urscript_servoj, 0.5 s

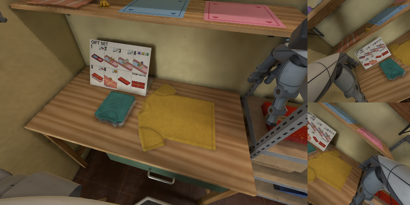R joints 108 72 -61 136 -86 93 -90, 389 -141 458, 0 0 -100, 100 0 0, 104, tips 9 -10 133, 25 112 135, 7 113 135, -11 113 131. L joints -31 90 76 116 100 -98 26, 377 574 533, -2 -2 -100, -100 -8 3, 104, tips 9 10 133, 25 -112 135, 7 -113 135, -11 -113 131. Torso joints 775. Base. Head 16 49. Camera 128 23 671, 63 18 -75, 28 -96 0
servoj([1.8877, 1.2602, -1.0620, 2.3800, -1.5080, 1.6277, -1.5763]) # right
rq_move(0) # right
set_thumb([0.009, -0.010, 0.133]) # right
set_index([0.025, 0.112, 0.135]) # right
set_middle([0.007, 0.113, 0.135]) # right
set_ring([-0.011, 0.113, 0.131]) # right
servoj([-0.5335, 1.5702, 1.3265, 2.0324, 1.7408, -1.7051, 0.4553]) # left
rq_move(0) # left
set_thumb([0.009, 0.010, 0.133]) # left
set_index([0.025, -0.112, 0.135]) # left
set_middle([0.007, -0.113, 0.135]) # left
set_ring([-0.011, -0.113, 0.131]) # left
set_torso([0.775])
set_base([0.000, 0.000, 0.0000])
set_head([0.2796, 0.8485])

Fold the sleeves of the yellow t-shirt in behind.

servoj([1.8842, 1.2597, -1.0566, 2.3788, -1.5073, 1.6310, -1.5779]) # right
servoj([-0.3849, 1.4367, 0.9811, 2.1233, 1.5178, -1.6877, 0.6313]) # left
set_base([0.000, 0.000, 0.0003])
set_head([0.2806, 0.8485])
